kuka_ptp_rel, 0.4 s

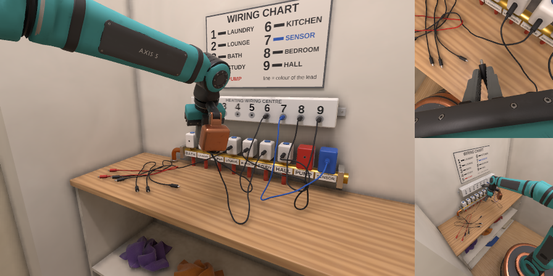R joints 20 2 102 25 66 111, 703 -145 184, 32 29 -90, 66 -75 -1, 12. Camera 80 -456 366, 88 41 -25, 42 -91 -2

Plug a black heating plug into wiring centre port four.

PTP_REL {A1 -1.96, A2 4.28, A3 -10.03, A4 -11.71, A5 -4.23, A6 36.43}
GRIP(0.0)
